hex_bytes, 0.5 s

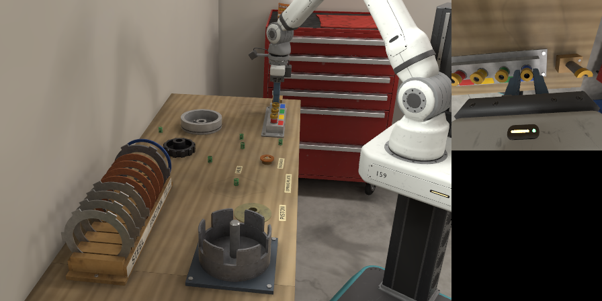R 176 603 1651, -1 100 0, 14 0 99, 24. Base. Camera 666, 0 44 90, 100 0 0

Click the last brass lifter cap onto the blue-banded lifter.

80A802801800800800FFF800800800
